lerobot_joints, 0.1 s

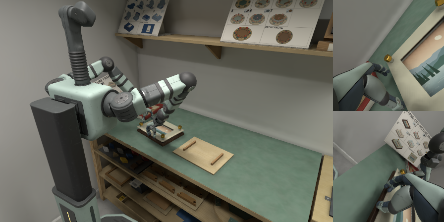R joints 113 38 24 121 -1 5 -95, 394 -123 917, 0 0 -100, 34 94 0, 35, tips 12 16 105, 20 63 106, 5 63 105, -8 34 56. L joints 112 -11 25 90 22 16 1, 556 17 914, 0 0 -100, -99 17 0, 73, tips 9 3 104, 18 -83 105, 6 -83 105, -9 -34 55. Torso joints 827. Base. Camera -527 -744 1617, 79 44 -43, 49 -87 -1
{"right_j1.pos": 113.0, "right_j2.pos": 37.5, "right_j3.pos": 24.4, "right_j4.pos": 120.7, "right_j5.pos": -0.5, "right_j6.pos": 4.6, "right_j7.pos": -95.0, "right_grip.pos": 43, "right_thumb_x.pos": 12.3, "right_thumb_y.pos": 15.8, "right_thumb_z.pos": 104.9, "right_index_x.pos": 20.1, "right_index_y.pos": 63.5, "right_index_z.pos": 105.6, "right_middle_x.pos": 5.3, "right_middle_y.pos": 63.0, "right_middle_z.pos": 105.2, "right_ring_x.pos": -8.1, "right_ring_y.pos": 34.1, "right_ring_z.pos": 55.7, "left_j1.pos": 111.6, "left_j2.pos": -10.7, "left_j3.pos": 25.0, "left_j4.pos": 89.8, "left_j5.pos": 22.0, "left_j6.pos": 15.9, "left_j7.pos": 1.3, "left_grip.pos": 90, "left_thumb_x.pos": 9.1, "left_thumb_y.pos": 2.8, "left_thumb_z.pos": 104.4, "left_index_x.pos": 18.4, "left_index_y.pos": -82.7, "left_index_z.pos": 105.0, "left_middle_x.pos": 5.6, "left_middle_y.pos": -82.5, "left_middle_z.pos": 105.1, "left_ring_x.pos": -8.7, "left_ring_y.pos": -33.7, "left_ring_z.pos": 55.1, "t1.pos": 827.4, "forward.pos": 0.0, "left.pos": 0.0, "turn_left.pos": 0.0}

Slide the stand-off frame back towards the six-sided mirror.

{"right_j1.pos": 113.3, "right_j2.pos": 37.5, "right_j3.pos": 24.3, "right_j4.pos": 121.6, "right_j5.pos": -0.4, "right_j6.pos": 5.3, "right_j7.pos": -94.9, "right_grip.pos": 44, "right_thumb_x.pos": 12.4, "right_thumb_y.pos": 15.6, "right_thumb_z.pos": 105.0, "right_index_x.pos": 20.1, "right_index_y.pos": 64.0, "right_index_z.pos": 105.7, "right_middle_x.pos": 4.9, "right_middle_y.pos": 63.5, "right_middle_z.pos": 105.3, "right_ring_x.pos": -8.1, "right_ring_y.pos": 34.1, "right_ring_z.pos": 55.0, "left_j1.pos": 112.0, "left_j2.pos": -10.4, "left_j3.pos": 24.9, "left_j4.pos": 90.2, "left_j5.pos": 21.7, "left_j6.pos": 16.0, "left_j7.pos": 1.2, "left_grip.pos": 92, "left_thumb_x.pos": 13.0, "left_thumb_y.pos": 4.3, "left_thumb_z.pos": 104.5, "left_index_x.pos": 19.1, "left_index_y.pos": -82.5, "left_index_z.pos": 105.4, "left_middle_x.pos": 5.7, "left_middle_y.pos": -82.5, "left_middle_z.pos": 105.1, "left_ring_x.pos": -8.7, "left_ring_y.pos": -33.5, "left_ring_z.pos": 54.4, "t1.pos": 827.4, "forward.pos": 0.0, "left.pos": 0.0, "turn_left.pos": 0.0}
